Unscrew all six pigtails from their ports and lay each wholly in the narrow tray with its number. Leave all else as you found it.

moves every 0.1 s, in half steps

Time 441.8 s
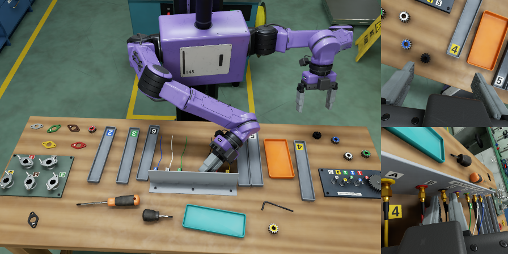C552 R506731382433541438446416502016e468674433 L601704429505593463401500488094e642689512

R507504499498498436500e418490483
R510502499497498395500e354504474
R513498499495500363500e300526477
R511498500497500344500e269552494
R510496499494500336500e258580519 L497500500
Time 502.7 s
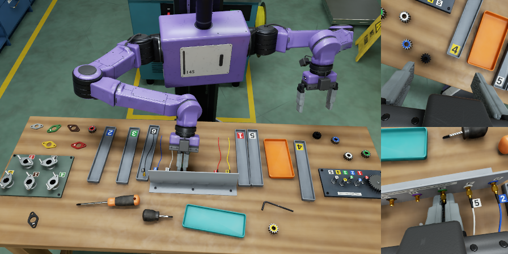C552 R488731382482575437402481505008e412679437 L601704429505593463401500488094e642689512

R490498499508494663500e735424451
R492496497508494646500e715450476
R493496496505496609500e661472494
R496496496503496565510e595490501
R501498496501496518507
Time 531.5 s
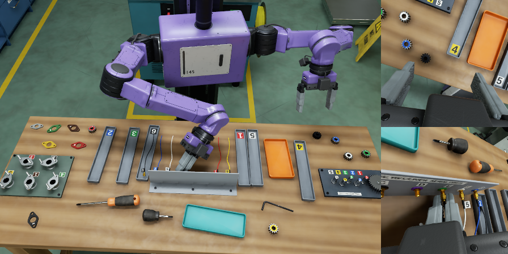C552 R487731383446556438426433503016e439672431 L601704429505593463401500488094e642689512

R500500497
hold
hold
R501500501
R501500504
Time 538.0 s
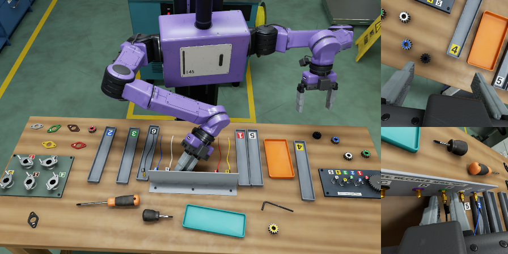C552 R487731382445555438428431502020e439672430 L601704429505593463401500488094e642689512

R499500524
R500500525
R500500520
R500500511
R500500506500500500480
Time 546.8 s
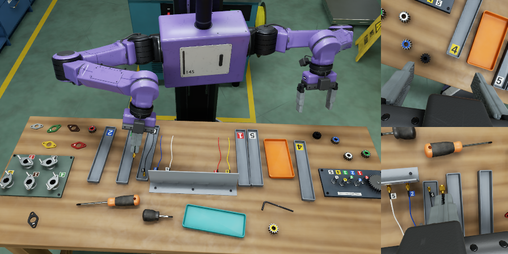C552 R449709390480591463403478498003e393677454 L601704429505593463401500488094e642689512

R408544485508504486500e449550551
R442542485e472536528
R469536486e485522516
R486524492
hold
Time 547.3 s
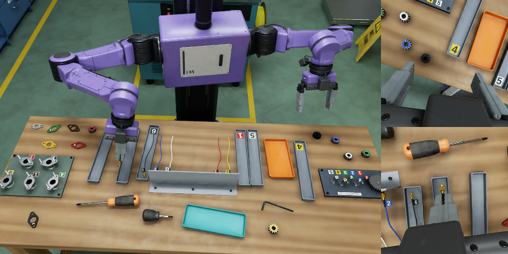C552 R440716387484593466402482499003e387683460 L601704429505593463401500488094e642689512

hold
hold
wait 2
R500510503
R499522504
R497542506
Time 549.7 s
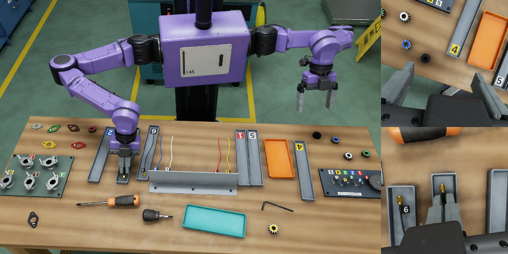C552 R439736388486593465402483494008e384689463 L601704429505593463401500488094e642689512

R499468501
R499434504496502499500
R504406507490502496500e496484510
R526396511480504492500e497484508
R555404512472506486509e501484501
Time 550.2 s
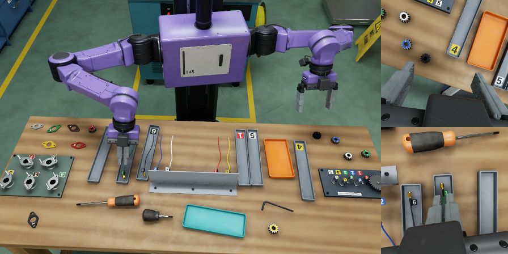C552 R441722389488591460401485496008e384687464 L601704429505593463401500488094e642689512

R588432508466506483500e508488486
R613460502465506482500
R627490494465506482500
R627514488467506482500
R602542477473504485500
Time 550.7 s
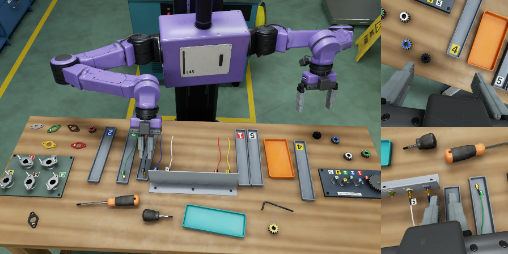C552 R462717389496580441400497503017e388684458 L601704429505593463401500488094e642689512

R566566467
R534576466e515530473
R514574469
R504558479
R501542487
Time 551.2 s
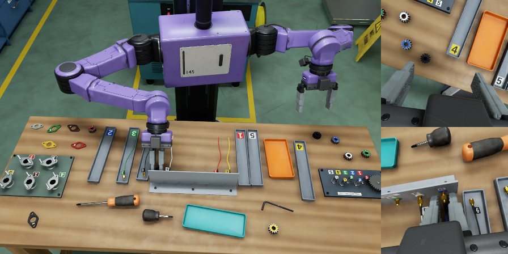C552 R468730383498577436400500503017e393688452 L601704429505593463401500488094e642689512

hold
hold
hold
R500502500499500499500
hold
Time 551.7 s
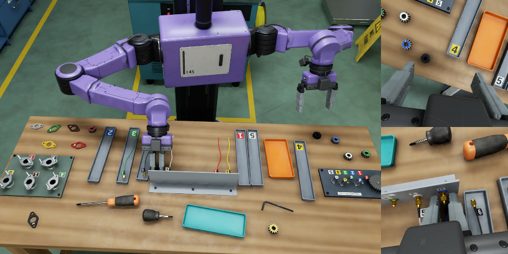C552 R469732383498577436400500503017e393689452 L601704429505593463401500488094e642689512

hold
hold
R499500501500500500483
R499500501500500506500
R497500500502500530500
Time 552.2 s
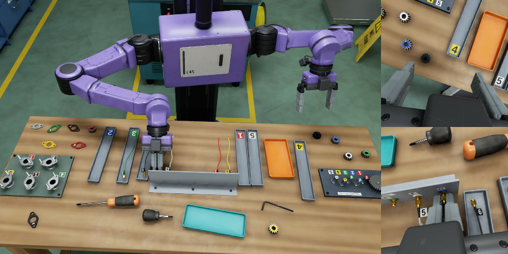C552 R468732383497577436400499503008e393689452 L601704429505593463401500488094e642689512

R496498501503500562500
R493498501503500602500e613454409
R493496501505500629500
R494494500505498632500
R496494499506494619500e661422440
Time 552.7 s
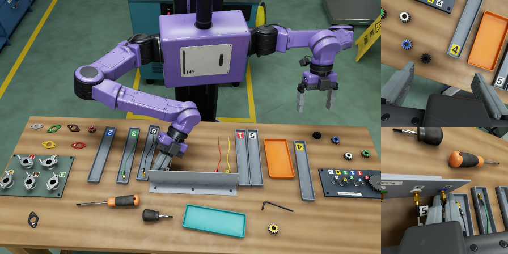C552 R467731383447559439423436504008e413680437 L602704429505593463401500488094e642689512

R497494497503494588500e630430468
R500496497503494557510e595442487
R503498497501498518507
R506500497500498483500
R508502497498498436500 L500500500
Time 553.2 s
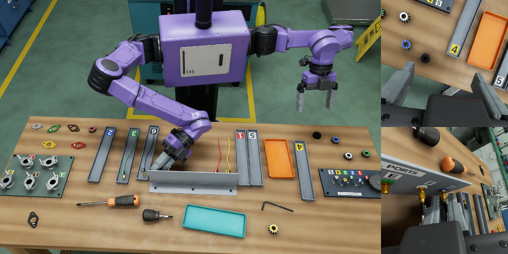C552 R466731383434543438444417502014e429670433 L601704429505593463401500488094e642689512

R510502499497498395500e350550549
R511498497495500363500e311574580
R510498499495500346500e297592614
R508496497492500337500e308598645
R508492497489500335500 L499500499
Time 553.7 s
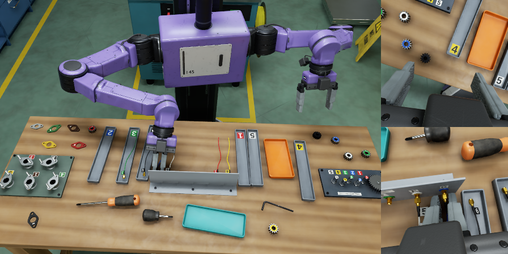C552 R469733383494578437400496504015e398682447 L601704429505593463401500488094e642689512

R508490497489500337500
R507486499491500344500
R504486499491500370500
R501486499491500401500
R500490500493500436500
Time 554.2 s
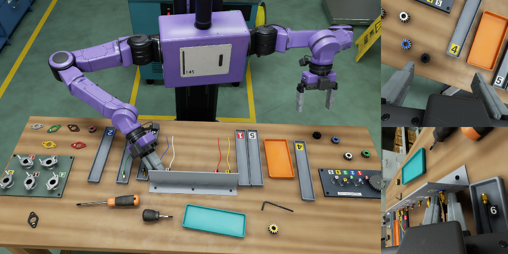C552 R470731383555552434433575503015e379694474 L601704429505593463401500488094e642689512

R500494500496500465485
R497496500500500500500
R496500499500500534500
R496502501502500575500
R494502500503500610500
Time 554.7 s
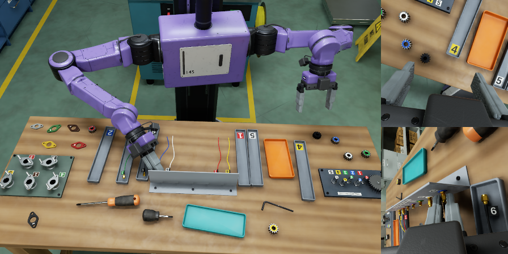C552 R470731383548557434425566502009e379694475 L601704429505593463401500488094e642689512

R490502501506500639500
R489500500508500654500
R489498500505498663500
R490496499505496665500
R490496499504494664500
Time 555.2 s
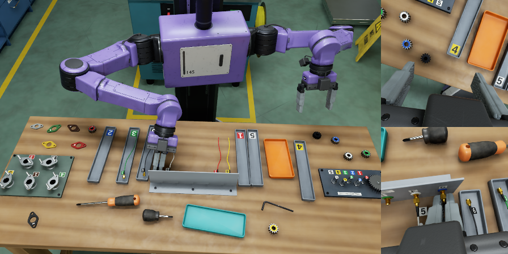C552 R468732383473574438405470505008e400679446 L601704429505593463401500487094e642689512

R492494497505494657500e715416403
R493494496505494629500e681442437
R496494496503496590510e629468464
R500496494502496541507
R503500497500496500500
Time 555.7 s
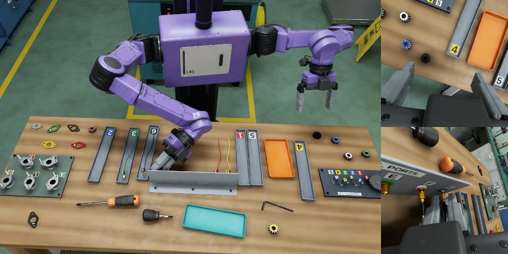C552 R466730383433541438446416503014e431667434 L601704429505593463401500488094e642689512

R506504497500498452500 L500500500
R510506499498498408500e364546537
R510504499497500373500e318568567
R508500500494500350500e294590603
R507496499492500337500
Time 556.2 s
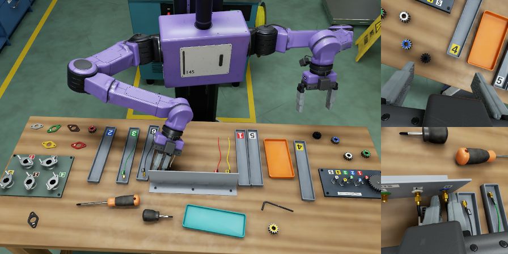C552 R468732383473574438405468503015e408676441 L601704429505593463401500488094e642689512

R508492497491500333500
R508490497489500335500 L499500499
R510488499491500339500
R506486500491500361500
R503486500491500393500
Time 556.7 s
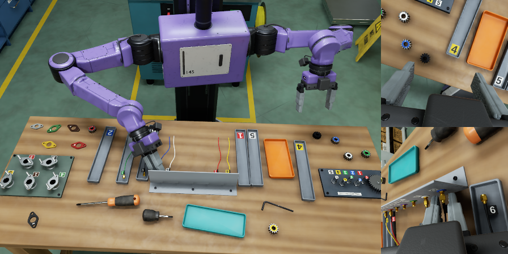C552 R470732383547559435424565504015e381692470 L601704429505593463401500488094e642689512

R500490500493500428500
R500494500496500459485
R500498500499500493500
R497500500500500525500
R494504500502500566500
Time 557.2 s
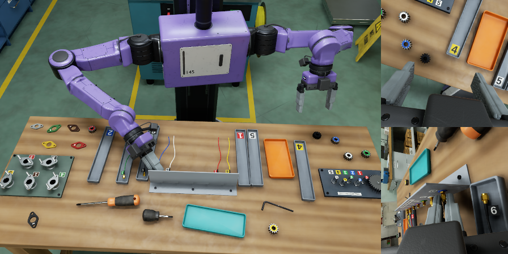C552 R470731383556550434435576502009e378694477 L601704429505593463401500488094e642689512

R492504500505500603500
R490504501505500632500e569450371
R489502500506498650500e601434344
R489500500505498657500e636420337
R490498499505496660500e668412345
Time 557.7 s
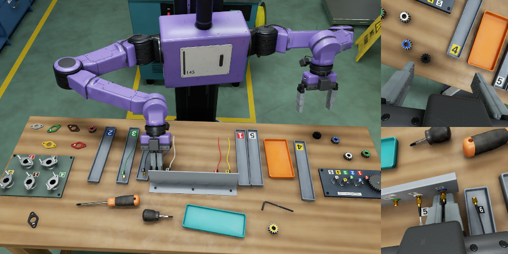C552 R468732383494577437400497505008e391685454 L602704429505593463401500487094e642689512

R490496499505494657500e688414368
R492496497505494654500e699422396
R493494496505494629500e676438430
R496494496505496592500e629462458
R497496494503496554500
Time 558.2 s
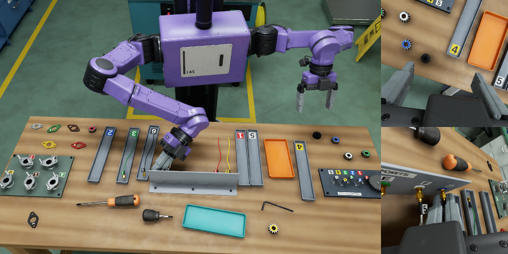C552 R466731384437547439438421503008e425670435 L601704429505593463401500488094e642689511

R500498494 L500498500
hold
R501500496
hold
hold
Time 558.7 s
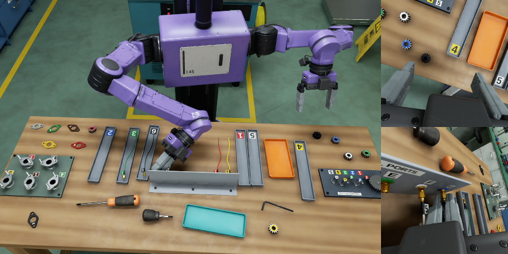C552 R466731383434543438444417502008e430669433 L601703429505593463401500488094e642689512

R504500496499498487510
R504500496497498469507
R507504499497498432500e401534526
R507504499497500398500
R506502500495500368500e316576583 L497500500
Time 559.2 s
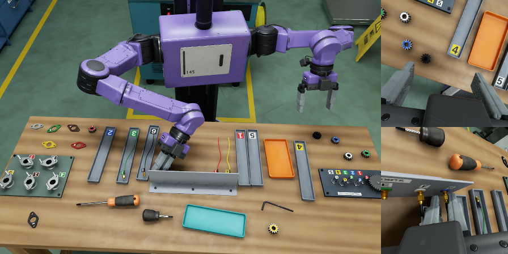C552 R468731383453563438419442503015e418673436 L602704429504593463401500488094e642689512

R506500500494500350500
R507496499494500342500 L497500500
R508492497491500339500
R511490497491500342500
R510488499491500347500
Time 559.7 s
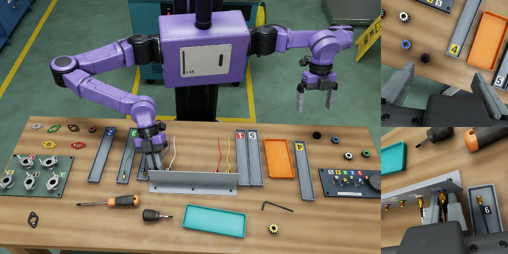C552 R470732383528571436408540505015e386689461 L601704429505593463401500488094e642689512

R507486499491498373500
R503488500491500404500
R500492500494500441500
R501496501497500469485
R499498501499498504500
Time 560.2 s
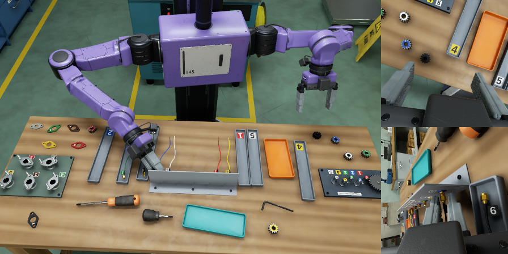C552 R470731383559546434440580502009e378695477 L601704429505593463401500488094e642689512

R496500501502500538500
R494504500503500579500
R492504500505500612500
R490504501506498639500
R490502501505498654500
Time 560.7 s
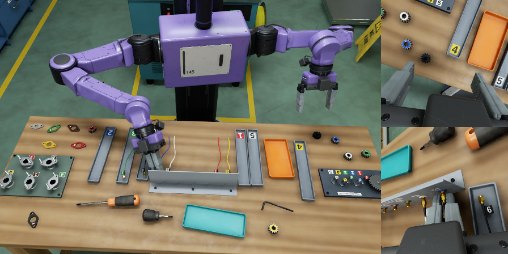C552 R469731383521573436405532505009e383690465 L601704429505593463401500487094e642689512

R489500500505496663500
R492498500505496665500
R490496499506494664500e705408376
R490492499505496657500e715420406
R494492497505494626500e675448440
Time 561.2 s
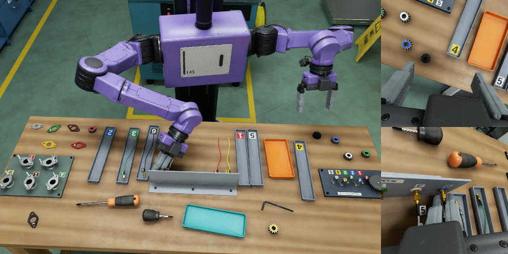C552 R467731383444556439427432504008e417671437 L602704429505593463401500488094e642689512

R497494497503496585510
R501496496502496535507
R504500499501496496500
R507506499498498448500e419528516 L500500500
R510506499498498405500
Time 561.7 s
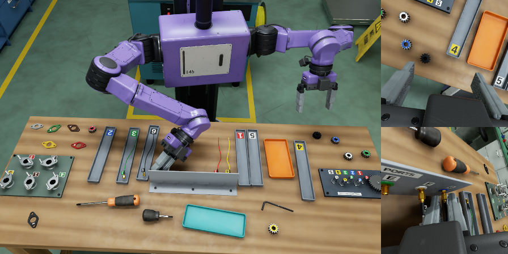C552 R467731383440550438435424502015e428668434 L601704429505593463401500488094e642689512

R510504499497500370500e312572570
R507498499495500349500e297586605
R507496499492500337500
R508492497489500335500
R510490499489500335500
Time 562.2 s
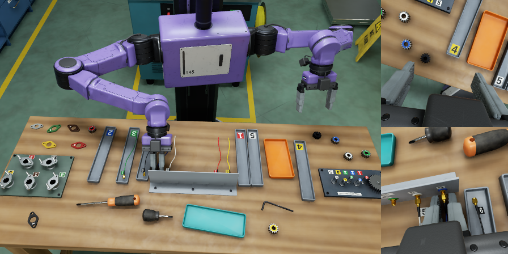C552 R469733383508577437401514504015e393683452 L601704429505593463401500488094e642689512

R510488499489500340500 L500500500
R506486500491500364500
R503486500492500394500
R500490500493500431500
R500496500497500460485
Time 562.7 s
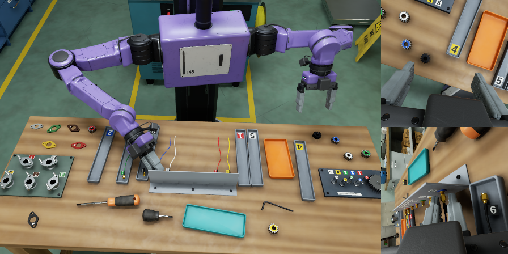C552 R470731383558548434438578502015e378694476 L601704429505593463401500488094e642689512

R500498500499500496500
R497500500502500530500
R494504500503500571500
R492504500505498606500
R492504500505498634500
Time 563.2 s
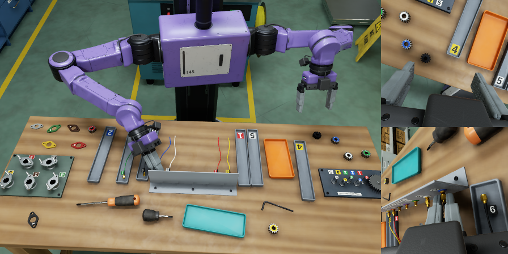C552 R470731383539565435416554504008e380692471 L601704430505593463401500488094e642689512

R489502500506498653500
R489500500505496663500
R490498499505496665500
R490496499504494664500e706402372
R492494497505494660500e717418400
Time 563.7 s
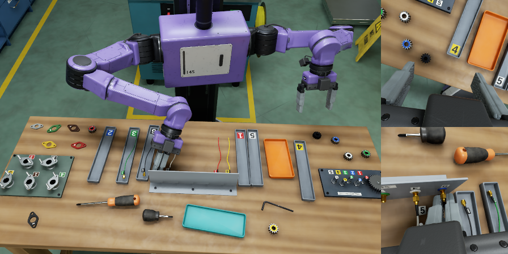C552 R467731384460567438413452505008e407673442 L602704429505593463401500488094e642689512

R493494496505494632500e689444434
R496494496503496593510e638468463
R500496494502496541507
R503500497501496493500
R507504499498498442500e411528519
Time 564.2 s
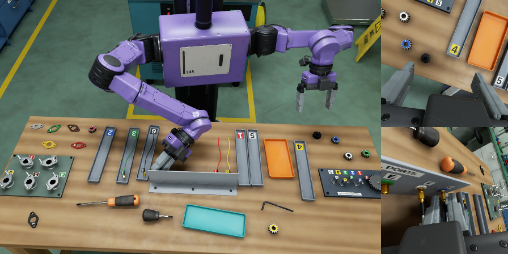C552 R467731383436545438441419502015e431666434 L601704429505593463401500488094e642689512

R508506500498498397500
R510502499495500363500
R508498500494500344500e290594613 L499498501
R510496499492500337500
R508492497491500336500
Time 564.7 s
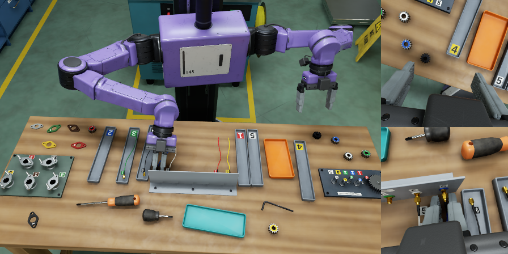C552 R469733383495578437400497504015e398679448 L601704429505593463401500488094e642689512

R508490497491500339500
R508488497489500343500 L500500500
R506486500490500369500
R501486499493500405500
R500490500494500443500
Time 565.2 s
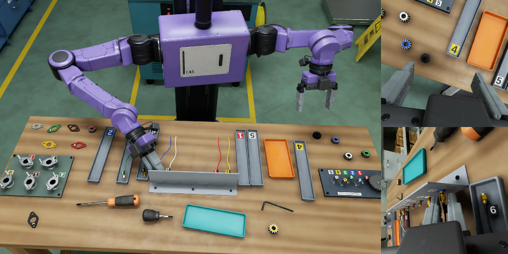C552 R470731383555551434433575503015e379693475 L601703429505593463401500488094e642689512

R500496500
hold
hold
hold
hold
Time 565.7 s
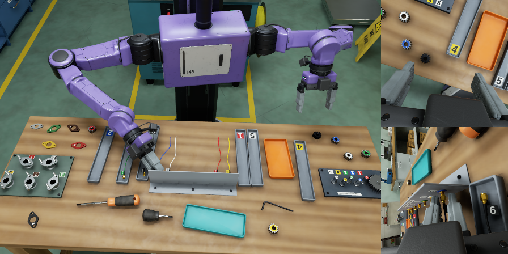C552 R470731383559546433440580502015e378694477 L601704429505593463401500488094e642689512

hold
R499500501502500521485
R497500500503500545500
R493504501505500583500
R492504500505498617500
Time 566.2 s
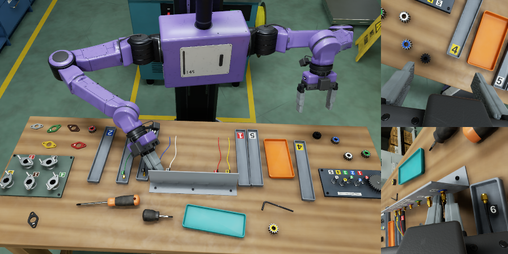C552 R470731383545561434421562504009e379693474 L601704429505593463401500488094e642689512

R490504501506498641500e583438357
R489502500505498654500e621420338
R489500500505496660500e655410341
R490498499505494663500e685404356
R490496499505494660500e705412382
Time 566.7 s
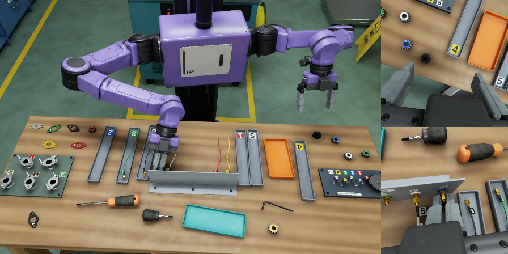C552 R468731383470572438407465505009e402677445 L602704429505593463401500487094e642689512

R490496499506494653500e712426411
R494494497505496620500e671450444
R497494497503496579510
R501496496502496530507
R504500499501496490500
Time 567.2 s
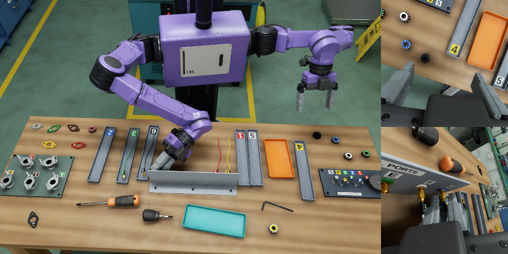C552 R466730383433542438445416503015e431667434 L601704429505593463401500488094e642689512

R507504499498498442500 L500500500
R510504499497498401500e353548543
R511502497494500367500e308572574
R510498499494500347500e295594607
R508496497492500337500
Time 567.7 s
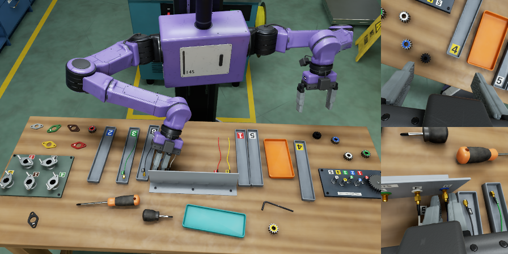C552 R468732383469572438407462503015e407676442 L601704429504593463401500488094e642689512

R508492497492500335500
R508490497491500336500 L500500500
R508488500489500340500
R506486500490500366500
R503486500491500398500
